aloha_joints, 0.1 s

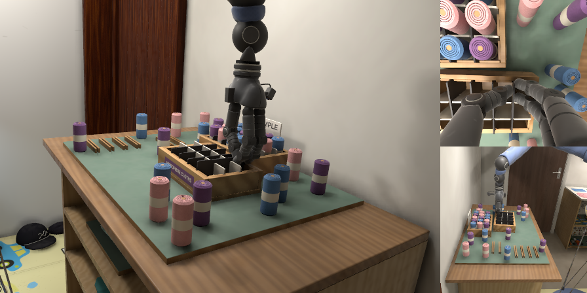R joints 107 26 -126 101 -63 8 -123, 769 -156 88, 0 -6 -100, 27 -96 6, 0, tips 0 -11 177, 15 10 178, -15 11 178. Torso joints 716. Base. Camera 479 -918 339, 29 92 -28, 96 -28 8
[1.859, 0.458, -2.196, 1.761, -1.099, 0.144, -2.153, 0.00, 0.000, -0.011, 0.177, 0.015, 0.010, 0.178, -0.015, 0.011, 0.178, 0.716, 0.000, 0.000, 0.000]

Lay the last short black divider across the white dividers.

[1.858, 0.457, -2.197, 1.759, -1.099, 0.147, -2.155, 0.03, 0.000, -0.014, 0.177, 0.015, 0.014, 0.178, -0.015, 0.014, 0.178, 0.716, 0.000, 0.000, 0.000]
